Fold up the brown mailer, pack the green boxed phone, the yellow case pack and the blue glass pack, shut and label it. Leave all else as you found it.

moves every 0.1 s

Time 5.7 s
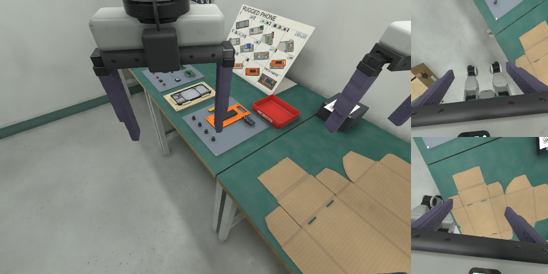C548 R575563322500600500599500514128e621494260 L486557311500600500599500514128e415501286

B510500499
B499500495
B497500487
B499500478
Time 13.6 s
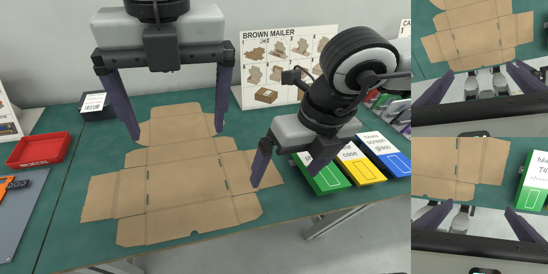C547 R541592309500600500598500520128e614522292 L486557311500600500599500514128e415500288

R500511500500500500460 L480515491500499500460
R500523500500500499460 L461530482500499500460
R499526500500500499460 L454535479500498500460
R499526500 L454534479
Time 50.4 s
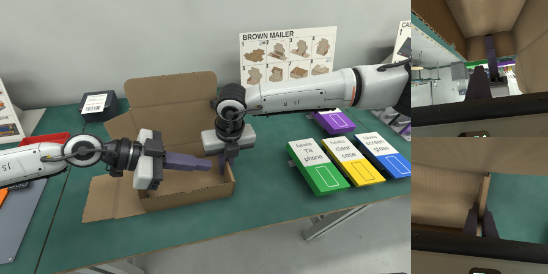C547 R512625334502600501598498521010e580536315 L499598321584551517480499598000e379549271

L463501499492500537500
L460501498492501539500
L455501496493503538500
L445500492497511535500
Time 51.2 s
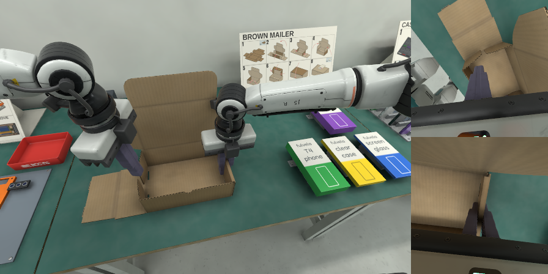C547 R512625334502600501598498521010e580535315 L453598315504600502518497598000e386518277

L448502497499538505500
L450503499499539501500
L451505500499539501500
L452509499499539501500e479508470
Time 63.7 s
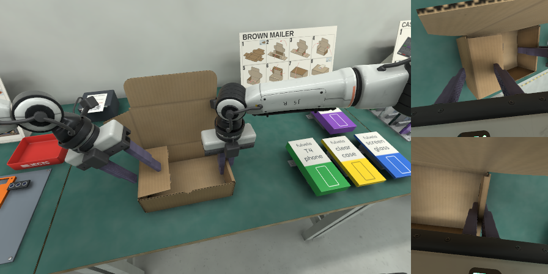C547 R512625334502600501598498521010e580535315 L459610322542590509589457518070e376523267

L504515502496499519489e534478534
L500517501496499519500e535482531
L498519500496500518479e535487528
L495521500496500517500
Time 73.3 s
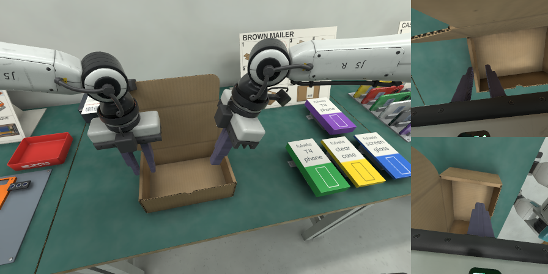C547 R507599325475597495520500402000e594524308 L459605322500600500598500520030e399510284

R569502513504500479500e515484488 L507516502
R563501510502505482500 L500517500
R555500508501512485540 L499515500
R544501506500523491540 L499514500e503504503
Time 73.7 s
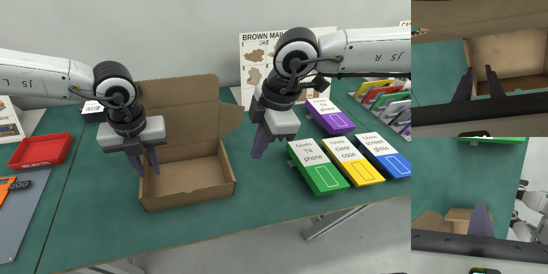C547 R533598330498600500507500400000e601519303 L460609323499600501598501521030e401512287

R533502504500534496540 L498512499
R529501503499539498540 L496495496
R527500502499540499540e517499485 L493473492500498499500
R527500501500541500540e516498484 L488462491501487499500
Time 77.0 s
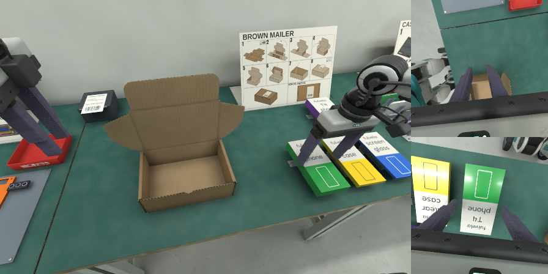C547 R581614336500600499402500480108e625529279 L425570314500600499479501598035e379498255

R500521500e498503504
R500512500e498499503
R500505500
hold
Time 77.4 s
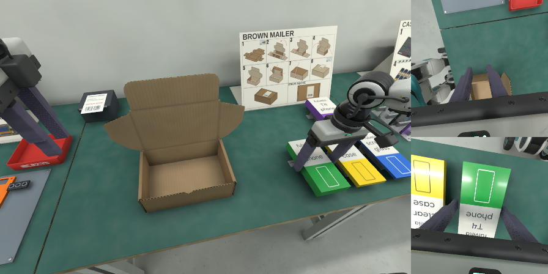C547 R581620336500600499402500480104e624529280 L425570314500600499479501598035e379498255

hold
R500500500501500500460
R500500500500500500460
R500500500500500500460
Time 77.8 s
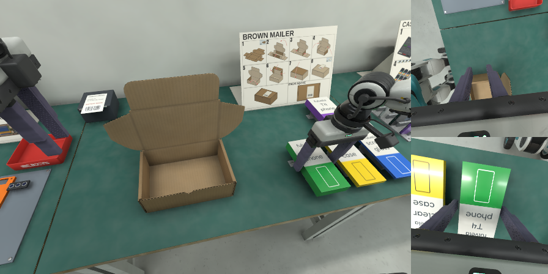C547 R581620336500600500402500480104e625529280 L425570314500600499479501598035e379498255

hold
R500500500500500500460
R500500500500500500490
R500500500500500500490
R500500500500500500490
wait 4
R496474499
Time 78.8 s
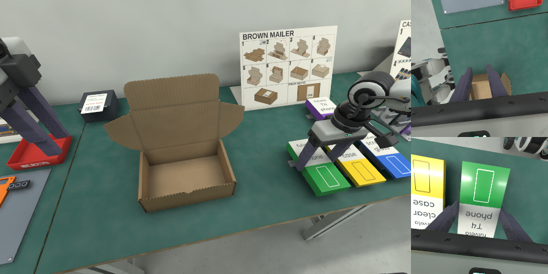C547 R581620336500600500402500480090e625529280 L425570314500600499479501598035e379498255

R490450498500498500500
R475453498500485500500
R461471496500470500500
R453486496500461500500e481485524
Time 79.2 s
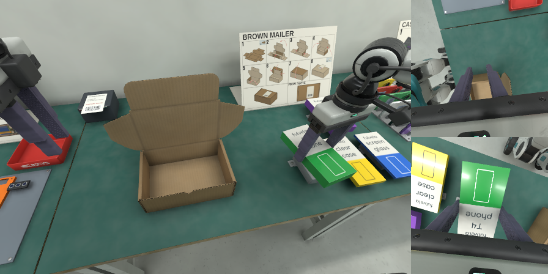C547 R570603335500600500409500458090e623525282 L425570314500600499479501598035e379498255

R451494496500458500500
R451497495500457500500
R450498495500457501500
R450499495500457501500
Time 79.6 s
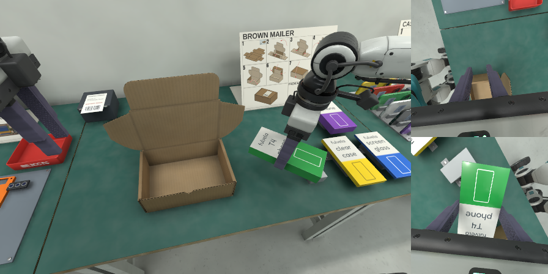C547 R549601333501600500454500411090e612520294 L425570314500600499479501598035e379498255

R450498495500457501500
R450498495500459500500e464494526
R449499495500464500500e460494525
R444499496500478501500e454496524
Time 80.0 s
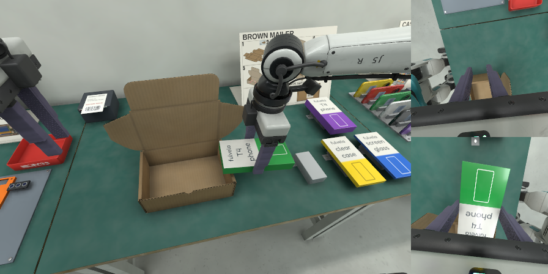C547 R526602330501600500515500401090e595518306 L425570314500600499479501598035e379498255

R440499496e449498522
R438499496e445499519
R438501496e443501515
R439506496e443506511
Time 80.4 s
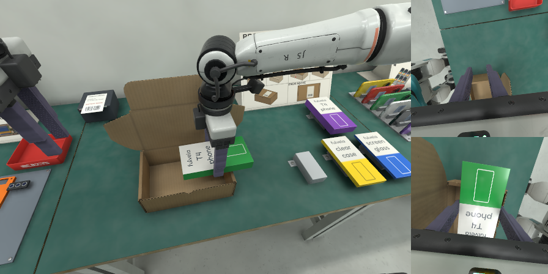C547 R499602328501600500521499402090e571518314 L425570314500600499479501598035e379498255

R444510495e447508506
R466507496
R489502499
hold
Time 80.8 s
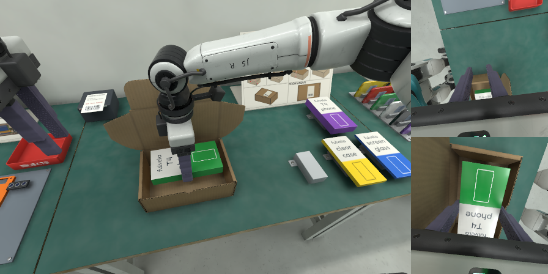C547 R484604327500600500521500402090e556520316 L425569314500600499479501598035e379498255

hold
hold
hold
R501517500
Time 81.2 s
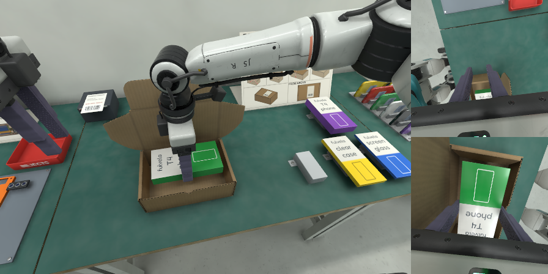C547 R484604327500600500521500402090e556520316 L425569314500600499479501598035e379498255

R501534501500500499500
R500541501
R499538501
R500528499
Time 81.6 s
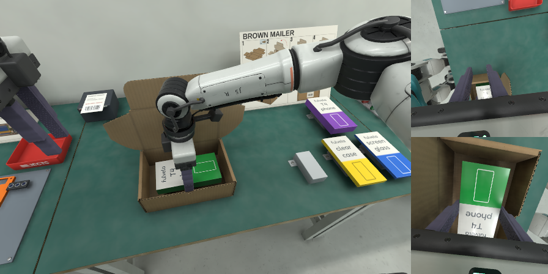C547 R484621327501600500521500402090e554529317 L425569314500600499479501598035e379498255

R501516500
R500508500
R500506500500500500512
hold
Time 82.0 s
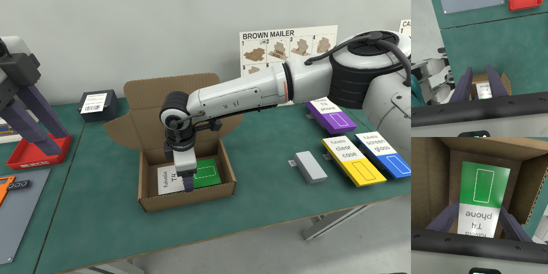C547 R484626327501600500521500402090e553532317 L425569314500600499479501598035e379498255

hold
hold
hold
hold
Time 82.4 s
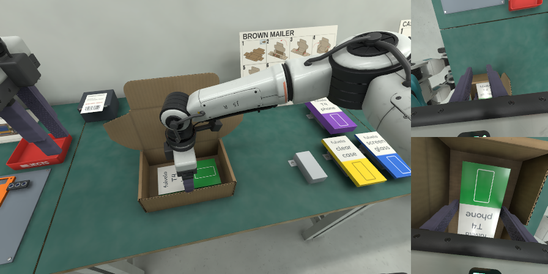C547 R484627327501600500521500402102e553532317 L425569314500600499479501598035e379498255

hold
hold
R500473499
R501446498
R507438499
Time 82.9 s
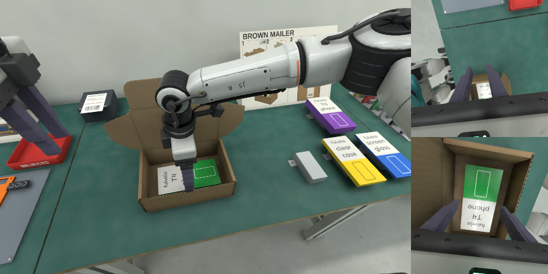C547 R484612327500600500521500402102e555526317 L425569314500600499479501598035e379498255

R517446499e521469495
R537465502e537478494
R554485503e552490492
R563496503e558497488
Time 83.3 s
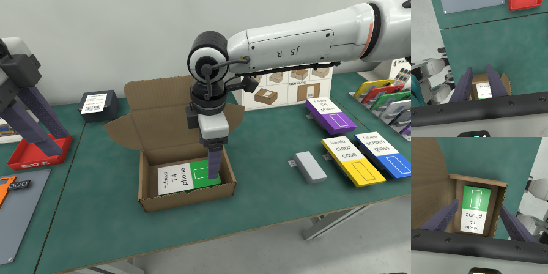C547 R502599327500600501521501402102e571517314 L425570314500600499479501598035e379498255

R564498503499501500500e558499483
R564499504499503499500e555501479
R563500505499508499510e552503475
R563500506500522499500
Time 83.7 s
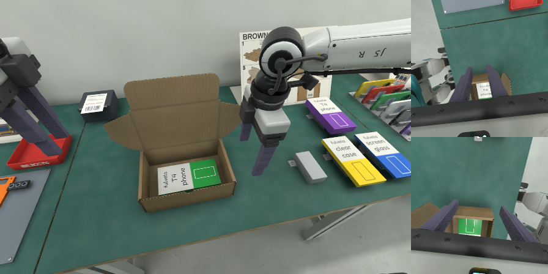C547 R530598330500600500511500401102e597517305 L425570314500600499479501598035e379498255

R563500507500536499500
R564500507499542499500
R563500508499543500500
R563501508500543499500e531507466
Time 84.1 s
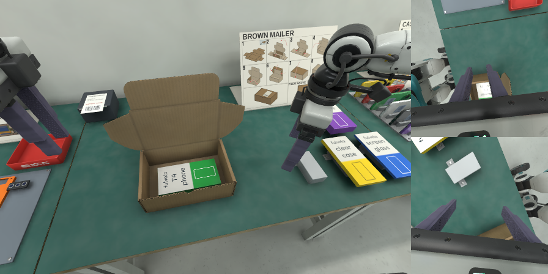C547 R555598333499600499457499410112e616521290 L425570314500600499479501598035e379498255

R562500508500543499500
R562500508500542499500
R563501508500541499500
R563503509500537499500
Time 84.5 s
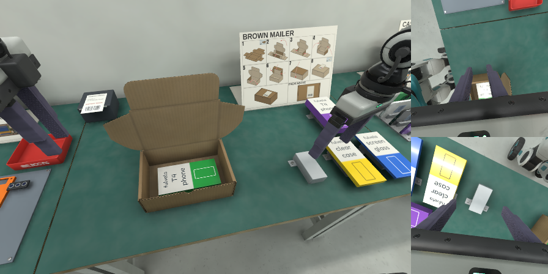C547 R586599337499600500408499461112e627526276 L425570314500600499479501598035e379498255

R561507509500529499500
R560513510500516499500
R555517511e503503493
R534512507500500499500
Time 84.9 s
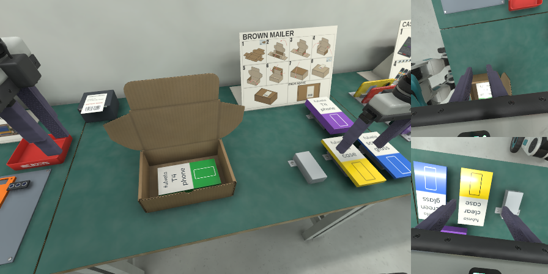C547 R610605341499600499402499482112e630530269 L425570314500600499479501598035e379498255

hold
hold
R499500501
R500502501500499499493
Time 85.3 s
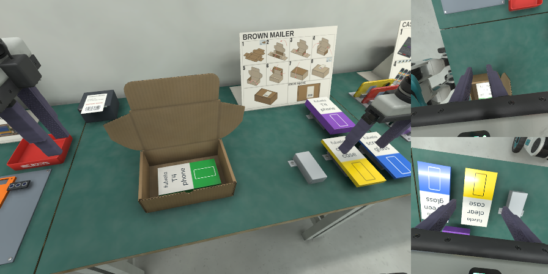C547 R611605341500600500402500482112e630529269 L425570314500600499479501598035e379498255

R502513503
R504525506
R504531504501500500500
R501531502
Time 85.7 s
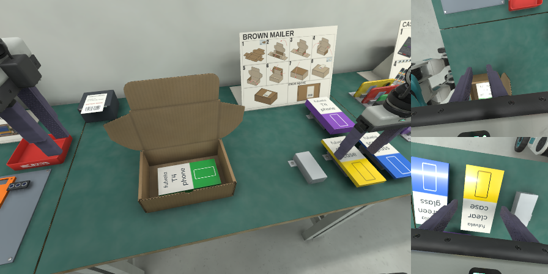C547 R612616343500600500402500481105e629531272 L425570314500600499479501598035e379498255

R500522500501500500496
R500512500
R500505500
hold
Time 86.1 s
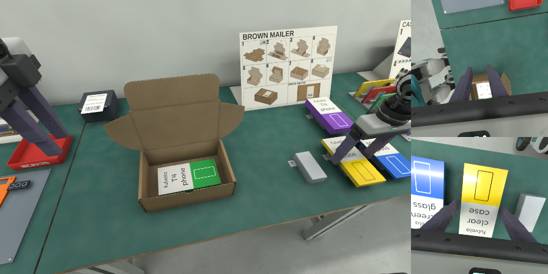C547 R612621343500600500402500481101e629532273 L425570314500600499479501598035e379498255

hold
R500500500500500500460
R500500501500500500460
R500500501500500500490
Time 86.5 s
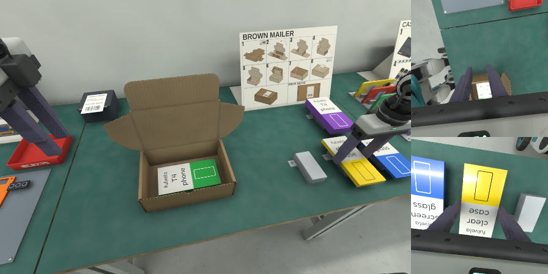C547 R612621343500600500402500481086e629532273 L425570314500600499479501598035e379498255

R500500500500500500490
R500500500500500500490
R500500500500500500490
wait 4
R496472499
R488448498500498500500
R470453495500488500500
